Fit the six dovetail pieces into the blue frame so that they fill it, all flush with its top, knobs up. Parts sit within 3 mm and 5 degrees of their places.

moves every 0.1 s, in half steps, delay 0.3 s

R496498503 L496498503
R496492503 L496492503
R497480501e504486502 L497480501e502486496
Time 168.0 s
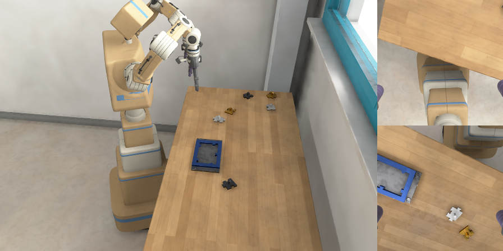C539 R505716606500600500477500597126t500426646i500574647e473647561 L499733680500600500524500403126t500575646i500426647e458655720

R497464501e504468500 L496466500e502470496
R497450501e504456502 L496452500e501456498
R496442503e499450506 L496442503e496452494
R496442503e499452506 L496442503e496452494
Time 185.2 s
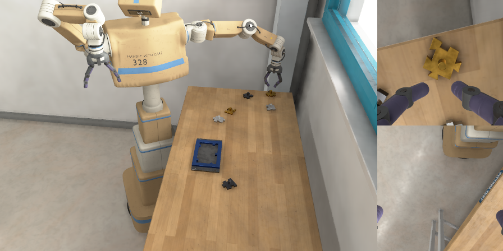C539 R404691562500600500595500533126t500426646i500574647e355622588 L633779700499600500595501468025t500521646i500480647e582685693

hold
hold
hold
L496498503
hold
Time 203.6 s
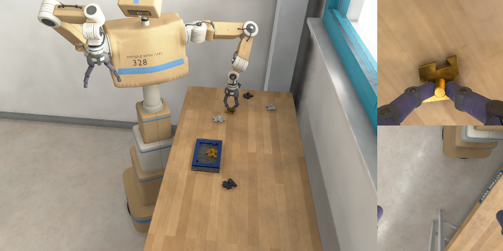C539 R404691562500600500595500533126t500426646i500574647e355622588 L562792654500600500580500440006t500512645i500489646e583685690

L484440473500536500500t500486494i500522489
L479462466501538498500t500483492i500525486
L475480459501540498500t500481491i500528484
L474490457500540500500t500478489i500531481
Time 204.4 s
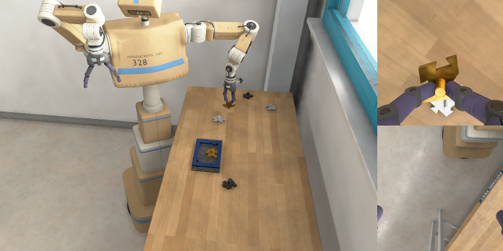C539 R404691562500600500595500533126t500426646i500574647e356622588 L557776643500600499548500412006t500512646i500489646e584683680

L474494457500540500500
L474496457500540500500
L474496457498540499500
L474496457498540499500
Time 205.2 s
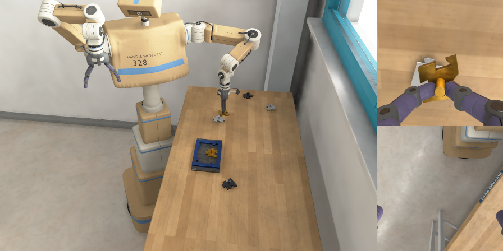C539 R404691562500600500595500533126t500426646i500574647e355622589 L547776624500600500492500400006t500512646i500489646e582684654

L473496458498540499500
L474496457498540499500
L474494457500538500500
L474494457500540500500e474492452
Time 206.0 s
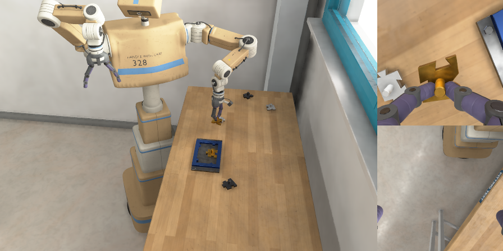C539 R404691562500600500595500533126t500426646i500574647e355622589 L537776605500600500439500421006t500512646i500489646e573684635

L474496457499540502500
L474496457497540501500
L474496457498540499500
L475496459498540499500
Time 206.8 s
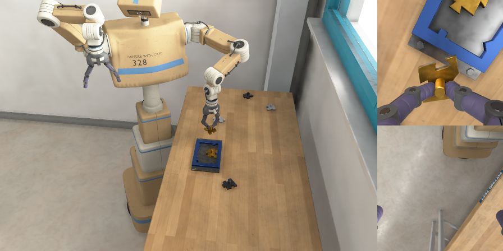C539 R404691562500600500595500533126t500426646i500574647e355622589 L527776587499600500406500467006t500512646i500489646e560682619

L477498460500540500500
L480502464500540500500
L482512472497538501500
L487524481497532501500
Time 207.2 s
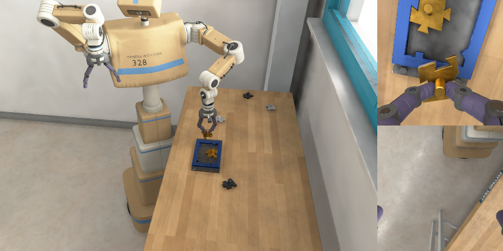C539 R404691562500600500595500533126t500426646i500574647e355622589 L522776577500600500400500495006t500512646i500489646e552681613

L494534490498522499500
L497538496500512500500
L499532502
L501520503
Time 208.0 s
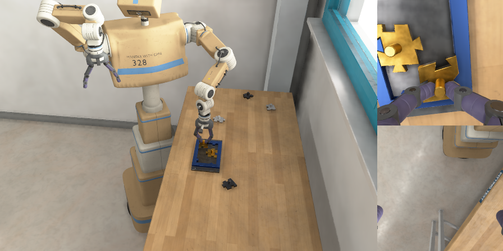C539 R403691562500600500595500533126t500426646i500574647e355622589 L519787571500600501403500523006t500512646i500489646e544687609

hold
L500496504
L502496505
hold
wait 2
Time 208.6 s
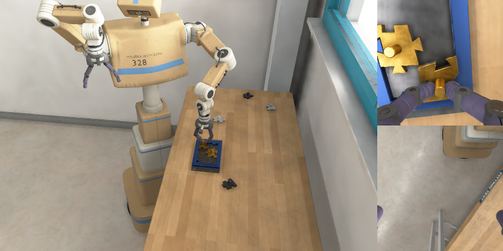C539 R403691562500600500595500533126t500426646i500574647e355622589 L519787571500600500403500523006t500512646i500489646e544687609

L501498503498506499500
L503500504497512496500
L502500505
L500500504
hold
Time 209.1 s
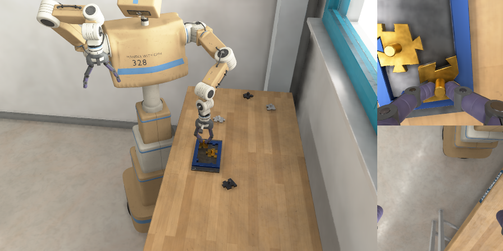C539 R403691562500600500595500533126t500426646i500574647e355622589 L519787571501600499403501526006t500512646i500489646e544687609

L501500503
L501502503
L501504503
L499504502
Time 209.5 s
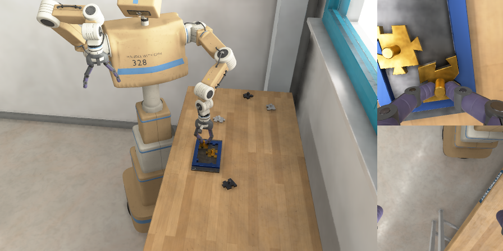C539 R403691562500600500595500533126t500426646i500574647e355622589 L519788571502600499404502528006t500512646i500489646e544687609

L498506504
L498506504
L500504504
hold
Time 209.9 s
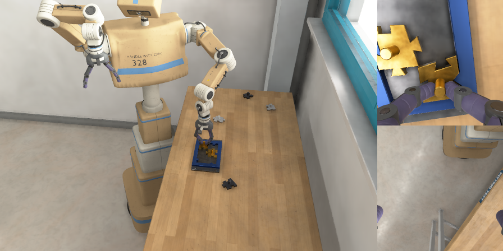C539 R403691562500600500595500533126t500426646i500574647e355622589 L519789571502600499404502528006t500512646i500489646e543689609

hold
hold
L501498503t500488495i500519491
Lt500499500i500501500
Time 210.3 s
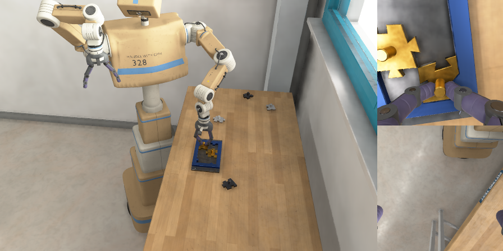C539 R403691562500600500595500533126t500426646i500574647e355622589 L519790571502600499404502528007t500512646i500489647e543689609

Lt500502500i500498500
Lt500504500i500496500
Lt500507499i500493499
Lt500507500i500493500
Lt500504500i500495500
Li500498500
Lt500499500
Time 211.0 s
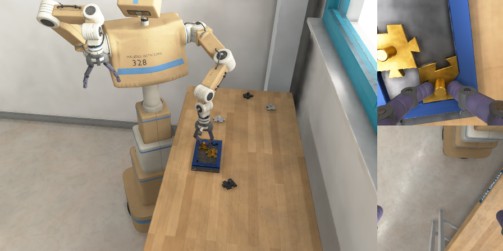C539 R403691562500600500595500533126t500426646i500574647e355622589 L519791571502600499404502528020t500519646i500483646e543689609

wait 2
L499484502t500501500i500499500
L499466502
L501434503
L503412504
L500424504
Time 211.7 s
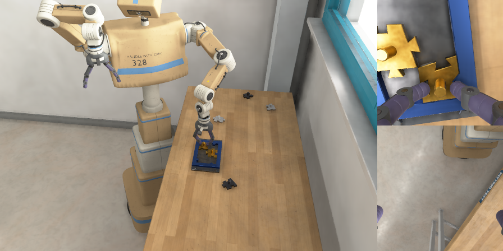C539 R403691562500600500595500533126t500426646i500574647e355622589 L519789571502600499404502528023t500520646i500480646e544687609

L500450504
L499474502
hold
hold
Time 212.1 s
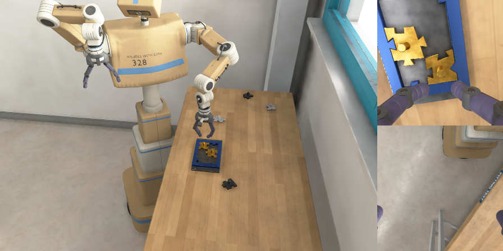C539 R403691562500600500595500533126t500426646i500574647e355622589 L519774572502600498404502528024t500521646i500480646e547678610

hold
B501499500
B506495503
B515487507
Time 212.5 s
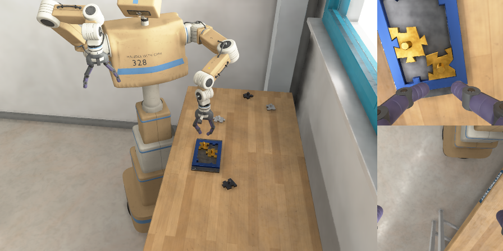C539 R403691562500600500595500533126t500426646i500574647e355622589 L519773571502600499404502528024t500521646i500480646e547678610

B524480511
B530475513
B531474514
B526477512
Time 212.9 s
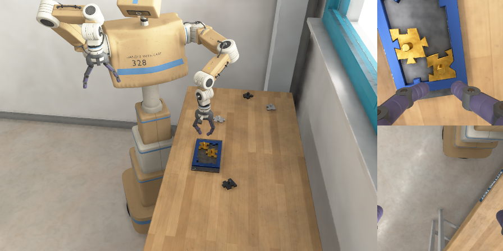C539 R403690558500600500594500534126t500426646i500574647e354622580 L519773569501600499404502527024t500521646i500480646e545678605

B517485508
hold
hold
hold
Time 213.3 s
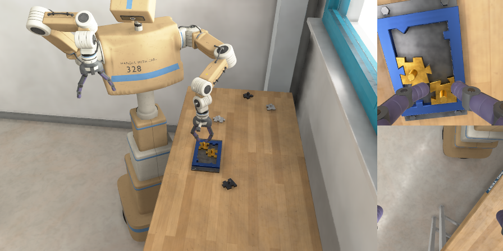C539 R401691540500600501593500537126t500426646i500574647e351622565 L515773555502600500403502523024t500521646i500480646e542678596

hold
hold
hold
hold
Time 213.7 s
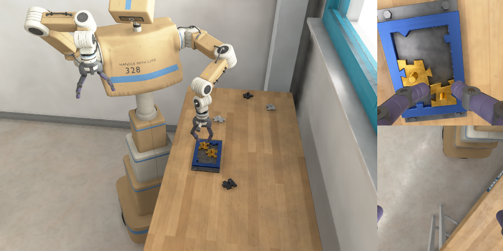C539 R401690541500600500593500538126t500426646i500574647e351622565 L516772557501600499403502523024t500521646i500480646e542678595

hold
hold
hold
L502498505500498500500
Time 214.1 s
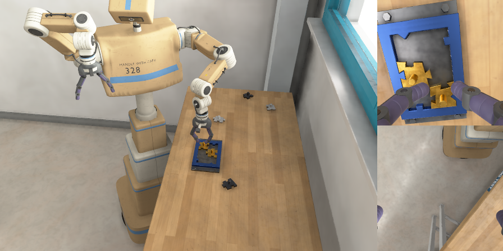C539 R401691540500600501593500537126t500426646i500574647e351622565 L516773556502600499403502523024t500521646i500480646e542678595

L504498511500494500500
L512498526500484500500
L524498542500474500500
L536500564500468500500
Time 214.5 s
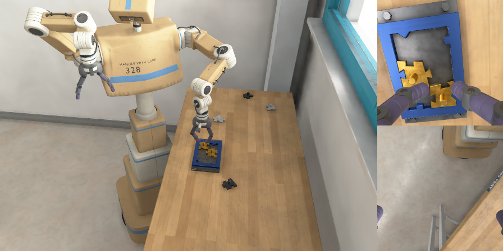C539 R401691540500600500593500537126t500426646i500574647e351622565 L516773556502600499403502522024t500521646i500480646e542678596

L546500580499466502500
L553502594500464500500
L556504600502464501500
L556504602502464501500
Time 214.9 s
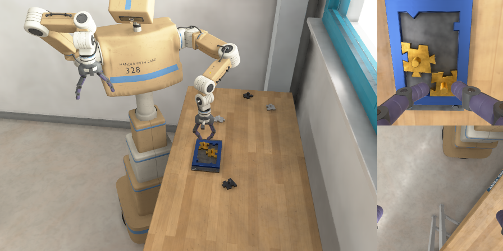C539 R401691540500600501593500537126t500426646i500574647e351622565 L521773566502600499400502504024t500521646i500480646e553678604

L557504604502464501500
L556502602502464501500
L556502602502464501500
L556502602502464501500
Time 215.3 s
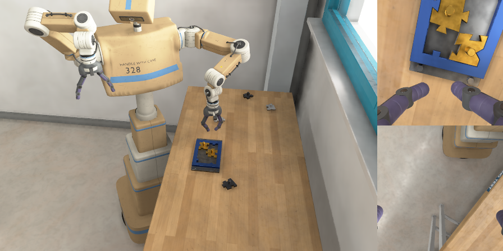C539 R401691540500600501593500537126t500426646i500574647e351622565 L533774586501600499402501478024t500521646i500480646e567680621

L556504602500464500500
L556504602500464500500
L556502600501466498500
L556502602503466499500
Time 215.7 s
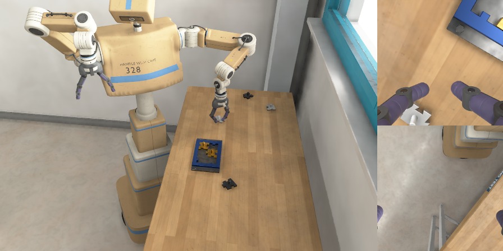C539 R401691540500600501593500537126t500426646i500574647e351622565 L544775606501600500411501454024t500521646i500480646e575681645

L554502601502464501500
L554504601500464500500
L555502599500464500500
L556502600501464498500e452506610
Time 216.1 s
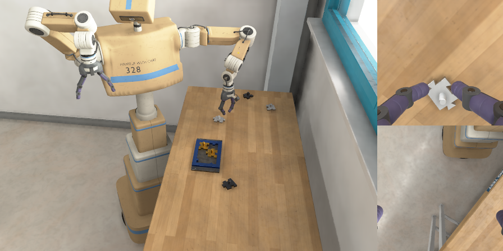C539 R401691541500600500593500537126t500426646i500574647e351622564 L556776627501600500425501434024t500521646i500480646e575682673

L556502600501464498500e446508603
L553504598500466500500e446506585
L553502598500466500500e450500567
L555502599501464498500e454500555
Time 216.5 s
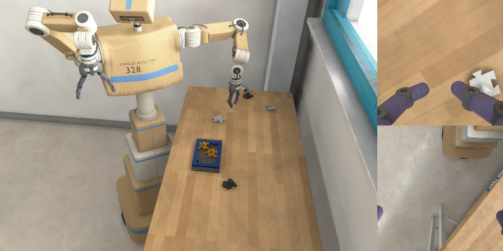C539 R401691541500600500593500537126t500426646i500574647e352622564 L567777648500600500445500417024t500521646i500480646e565683697

L555502599501464498500e459500545
L555502599501464498500e469498532
L556502602501464498500e475498524
L552500596501464498500e484498515
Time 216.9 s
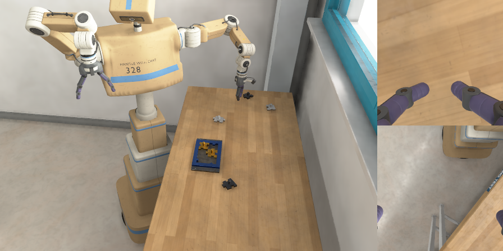C539 R401691541500600500593500537126t500426646i500574647e352622564 L579778668500600500467500406024t500521646i500480646e555683709

L545500586501464498500e492500507
L538500569501466498500e497500501
L528498549501472498500e504502497
L515496529501482498500e505504498
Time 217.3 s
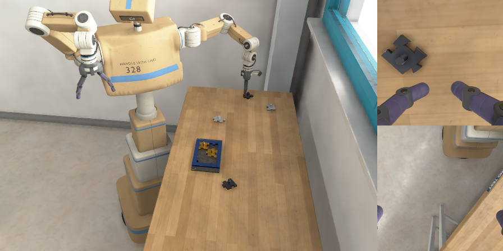C539 R401691541500600500593500537126t500426646i500574647e352622564 L590779688499600500492500400024t500521646i500480646e551682713

L505498513500490500500
L499498506
L499498502501498498500
hold
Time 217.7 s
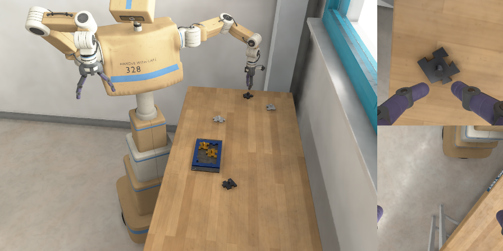C539 R401691541500600500593500537126t500426646i500574647e352622564 L595779697500600500510500400024t500521646i500480646e551683712

L497496501
hold
L497502501t500496499i500506498
L496510500t500498500i500502500
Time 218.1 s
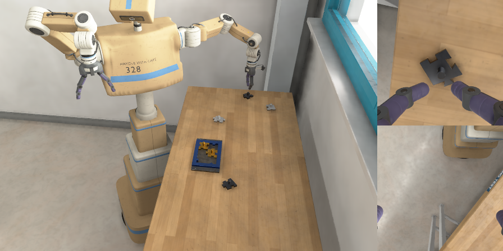C539 R401691541500600500593500537126t500426646i500574647e352622564 L595780697500600500511500401024t500521646i500480646e551683713

L496524500t500495499i500508498
L497538501t500501501i500498501
L498548499500500500500t500496499i500506498
L498546499t500502501i500497501
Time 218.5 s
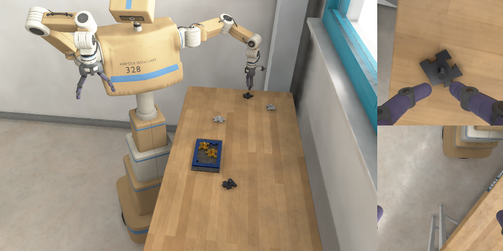C539 R401691541500600500593500537126t500426646i500574647e352622564 L595782697500600500511500401018t500518645i500483646e552684712

L497532501
L497516501
L497504501t500501500
hold
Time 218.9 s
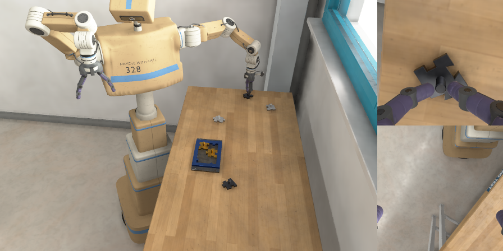C539 R401691541500600500593500537126t500426646i500574647e352622564 L595792697500600500511500401017t500518646i500484646e554688709

hold
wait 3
L494496499
hold
hold
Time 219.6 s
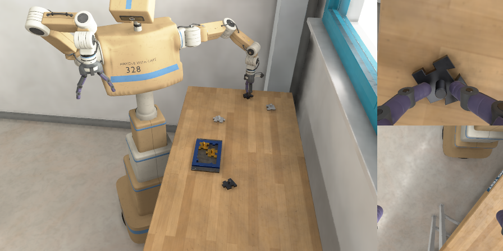C539 R401691541500600500593500537126t500426646i500574647e352622564 L595793697500600500511500401020t500519646i500482646e554688709

hold
L499498502
Lt500495500i500504500
hold
Li500504500
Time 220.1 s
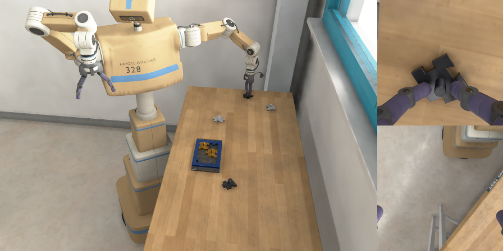C539 R401691541500600500593500537126t500426646i500574647e352622564 L595793697500600500511500401020t500519646i500482646e554688709

Lt500495500i500504500
Lt500500501i500504500
Lt500501500i500504500
Lt500494497i500507497
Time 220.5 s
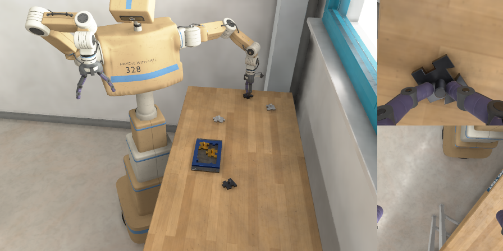C539 R401691541500600500593500537126t500426646i500574647e352622564 L595793697500600500511500401011t500514646i500486646e554688709

Lt500484492i500519490
L498496499t500476487i500530482
Lt500476487i500532481
hold
L497490501e496504503
L497480501
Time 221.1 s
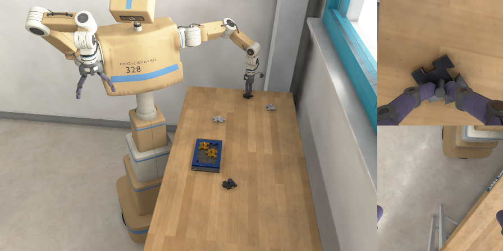C539 R401691541500600500593500537126t500426646i500574647e352622564 L595793697500600500511500401006t500512645i500489646e554688709

L495460496500494500500t500483492i500525487
L491442487500488500500t500489496i500516493
L481430471500478500500
L472432456500468500500t500486494i500519491
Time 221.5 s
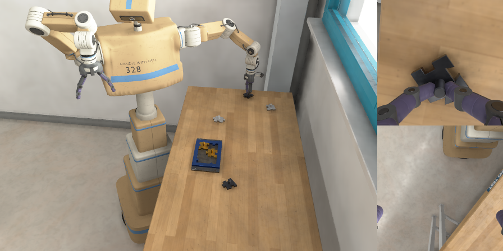C539 R401691541500600500593500537126t500426646i500574647e352622564 L595791697500600500511500401006t500512645i500489646e553688710

L462450435500462500500t500483492i500523488e501482503
L456472421499460502500t500481490i500526485e513480491
L450486410499460502500t500479489i500529483e522490482
L449494407499460502500t500477487i500532480e528494474
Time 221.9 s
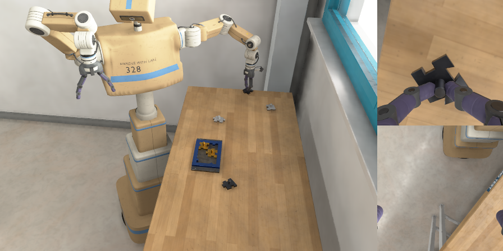C539 R401691541500600500593500537126t500426646i500574647e352622564 L591778690501600500529500404007t500512646i500488646e550683713

L447496406497458501500e537496464
L446496408497458501500t500478488
L446496408499460502500
L448496409499460502500
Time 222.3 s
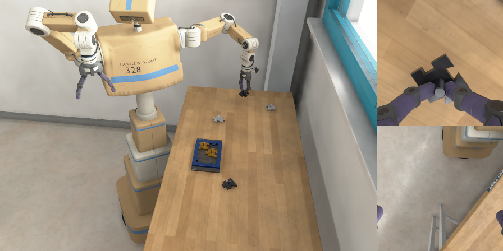C539 R401691540500600500593500537126t500426646i500574647e352622564 L582776671500600501554500416006t500511645i500489646e556681708

L448496409500458500500
L447496406500458500500
L447496406499458502500
L448496409499460502500
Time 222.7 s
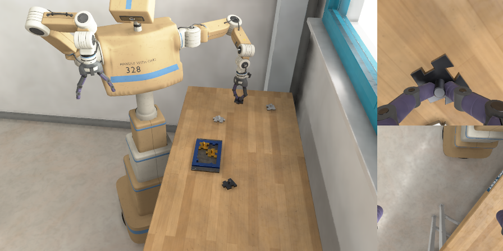C539 R401691540500600500593500537126t500426646i500574647e352622564 L572776652500600500576500435006t500511645i500489646e565682696

L448494409500460500500
L447494406498458499500
L446496408497458501500e516492379
L447496411499460502500
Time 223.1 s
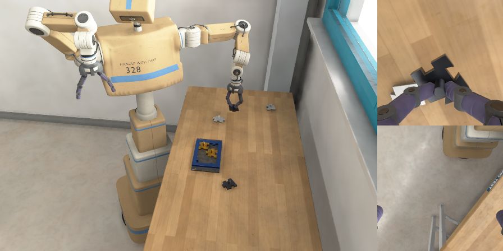C539 R401691540500600500593500537126t500426646i500574647e352622564 L562776633500600501591500459006t500511645i500489646e574682674

L450494410500460500500
L448496409500458500500
L447494406500458500500
L448494409499460502500
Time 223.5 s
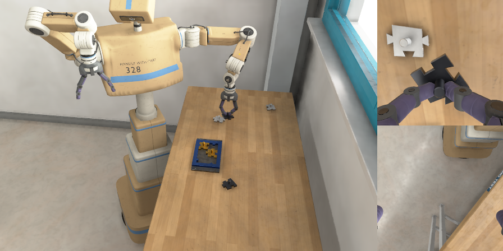C539 R401691540500600500593500537126t500426646i500574647e351622564 L552776613500600500599500486006t500511645i500489646e576681650

L448494409497460501500
L448496409498460499500
L447496406498460499500
L448496409500460500500
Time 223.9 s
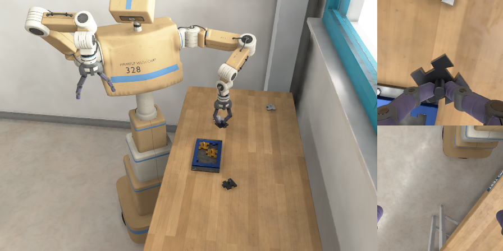C539 R401691540500600500593500537126t500426646i500574647e351622564 L542776594500600501599500515006t500511645i500489646e570682628

L448496409500460500500e437504419
L448496409498460499500e431502423
L450494410498460499500e424502426
L451496412498460499500e418496434
